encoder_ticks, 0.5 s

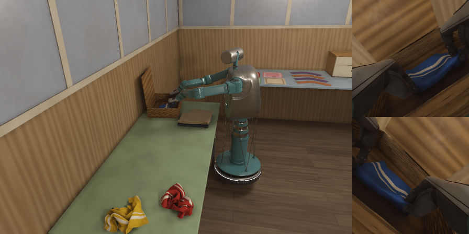R joints 72 20 -66 73 27 -60 49, 689 -104 55, 17 1 -99, 98 9 17, 0, tips 13 33 124, 21 47 124, 4 49 127. L joints 94 20 -106 80 37 -49 97, 664 52 57, 18 -23 -96, -98 -9 -17, 0, tips 15 -37 125, 17 -51 125, 6 -45 63. Torso joints 253. Base. Camera 159 2285 1040, 18 -88 -43, -98 -19 -3
2867,2272,1294,2878,2360,1360,2608,0,13,33,124,21,47,124,4,49,127,3117,2277,843,2957,2468,1492,3147,0,15,-37,125,17,-51,125,6,-45,63,253,0,0,2048

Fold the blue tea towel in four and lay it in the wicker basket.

2868,2272,1296,2876,2379,1350,2597,0,20,72,105,17,22,111,5,34,118,3120,2277,843,2957,2497,1490,3130,0,20,-76,104,25,-13,100,6,-45,63,253,0,0,2048
